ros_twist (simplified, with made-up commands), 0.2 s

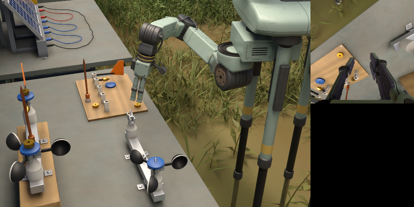R 585 -3 115, 20 1 -98, 30 95 7, 42. Base. Camera 587 1330 859, -4 -86 -51, -100 5 -1

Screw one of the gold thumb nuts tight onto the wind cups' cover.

twist: {linear: {x: 0.014, y: -0.212, z: -0.105}, angular: {x: -0.09, y: 0.53, z: 0.38}}
gripper: {position: 0.042}
cmd_vel: {linear: {x: 0.000, y: 0.000}, angular: {z: 0.00}}
